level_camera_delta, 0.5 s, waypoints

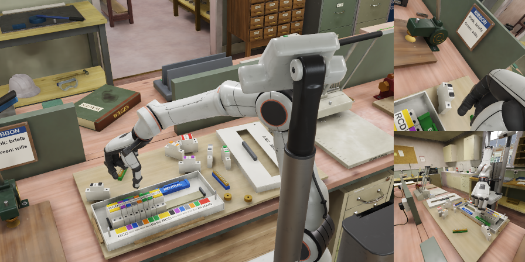R -256 869 1096, 1 100 0, -83 1 55, 43, tips 21 22 177, 21 111 178, 9 61 105, -14 57 91, -31 56 81. Base. Camera 1009, -1 53 85, 100 3 0

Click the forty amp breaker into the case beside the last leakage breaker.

R391512531500433502499t500500500i500500500m500500500r499500502l501500504 B500500500
